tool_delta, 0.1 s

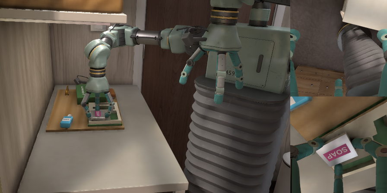R -161 439 987, 1 100 -3, 76 1 65, 60, tips 0 -39 146, 32 18 146, -35 19 147. L 178 195 629, 0 100 0, -81 0 58, 142, tips 0 82 147, 71 -41 147, -71 -41 147. Base. Camera 488, 2 34 94, 100 -6 0

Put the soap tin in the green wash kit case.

R500497483500500504503t500498500i501501500m499501500 L500500500500500500500 B500500500
